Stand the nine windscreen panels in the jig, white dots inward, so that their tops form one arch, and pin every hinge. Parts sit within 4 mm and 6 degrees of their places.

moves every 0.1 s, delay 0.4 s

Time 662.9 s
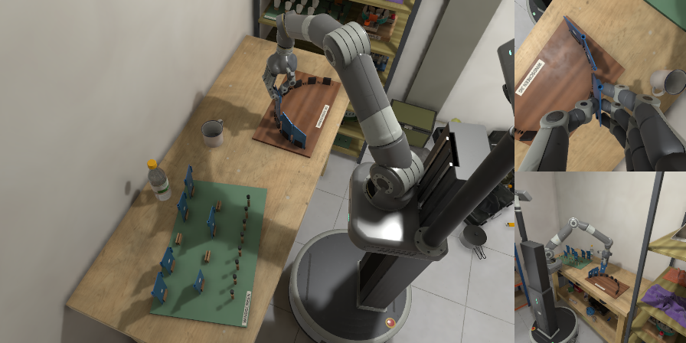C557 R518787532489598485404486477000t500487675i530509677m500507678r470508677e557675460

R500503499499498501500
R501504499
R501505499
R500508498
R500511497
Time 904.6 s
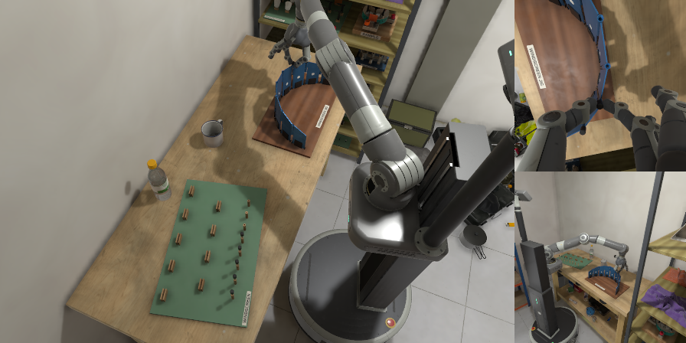C557 R537791580488599492419495558009t500482676i530595676m500514678r470595676e558710488

R500496500t500496500i500520489m500506500r500520488
R500492499t500498500i500516489r500518488
R500485499i500512490r500514490
R499470495i500509492r500510492
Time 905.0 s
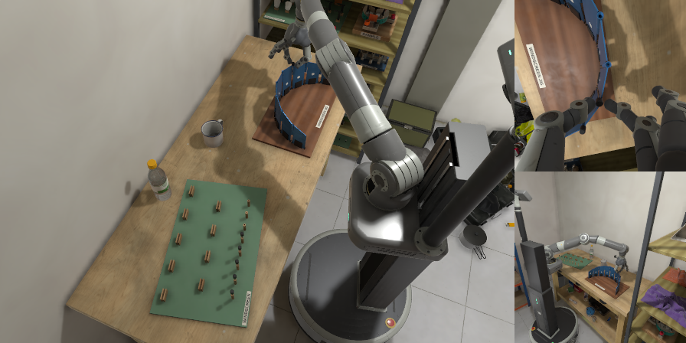C557 R537791580488599492419495558021t500477676i530602672m500521678r470602673e558710489

R497459489i500507494
R494460478501498500500
R491469466501497499500i500502499
R487481456500497499500
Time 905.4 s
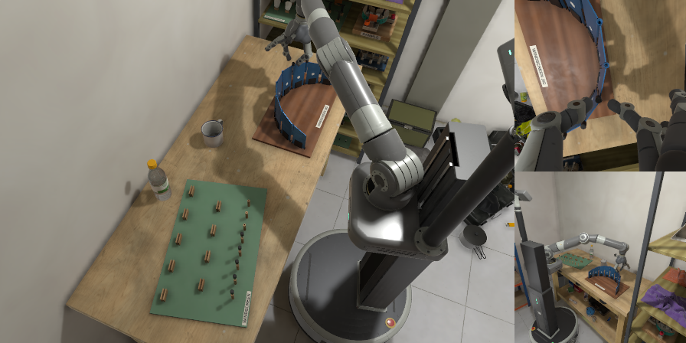C557 R537784579488599492419495558025t500475676i530621660m500523678r470622659e559706487

R485492450500496499500e483462455
R485501448500496499500e485466454
R485506448500496499500e490471457
R486509448500496499500
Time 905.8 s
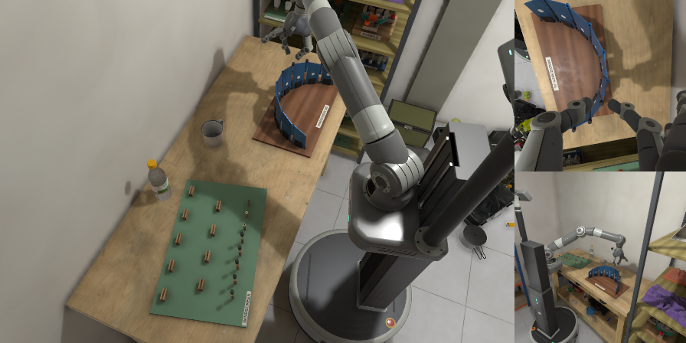C557 R533770566489599493417494555025t500475676i530625656m500523678r470624657e554689473

R486510448501497499500
R486510448501496499500
R485510449500496499500
R485510450500496500500
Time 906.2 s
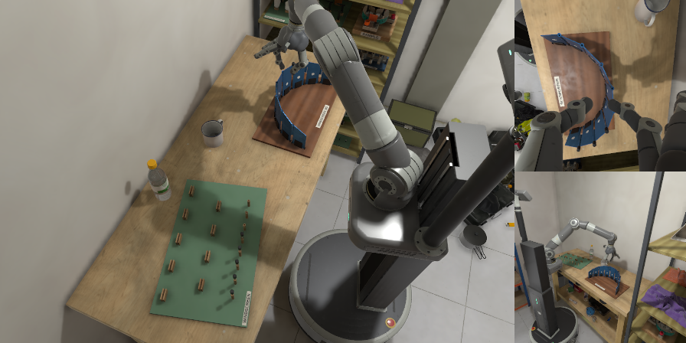C557 R527772543489599494414494550025t500475676i530625657m500523678r470624657e550675453

R486510449500496500500e505485467
R486509448500497499500
R485510449501497499500
R486510450501496500500
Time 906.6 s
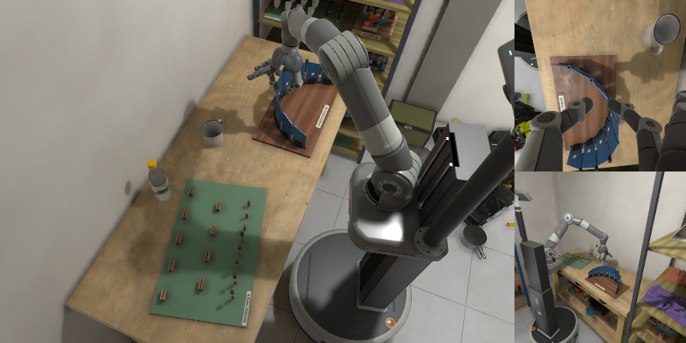C557 R520777520490599495411493545025t500475676i530625657m500523678r470624657e552665437

R486510449500496500500
R486509449500496500500
R485510449501496499500
R486510449501496499500
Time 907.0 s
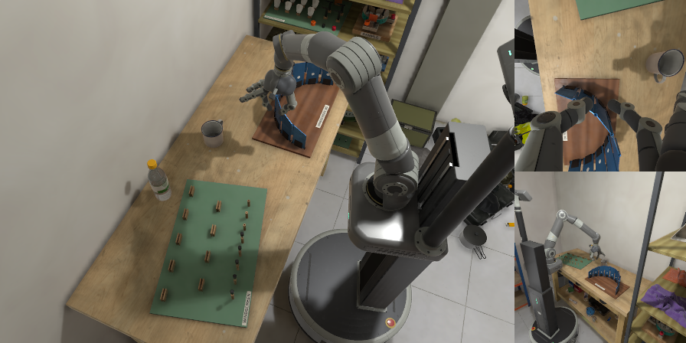C557 R514781497491600497409493540025t500475676i530625657m500523678r470624657e556659423

R486510449501496500500
R486509449500496500500e506497481
R486510449500497500500
R485510449501497500500
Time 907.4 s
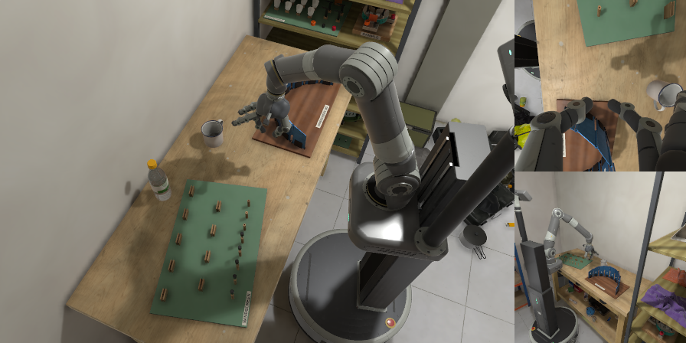C557 R508786474492600498406493534025t500475676i530625657m500523678r470624657e561655414

R485510449501496500500
R486510449501496500500
R486510449500496501500
R486510449500496501500
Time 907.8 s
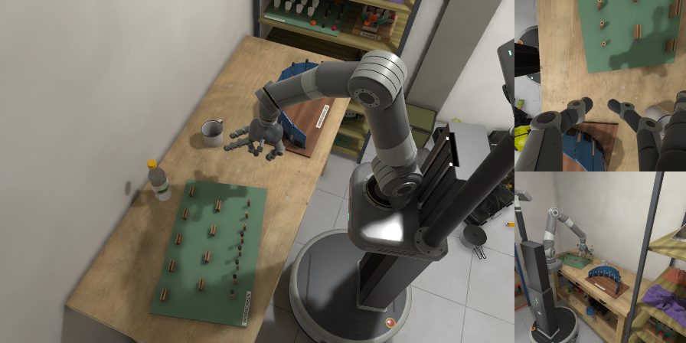C557 R501790451492600499405492529025t500475676i530625657m500523678r470624657e563654406

R486510450501496500500
R486510449501496500500e493506476
R486511449500496500500e492508475
R486513451500497501500
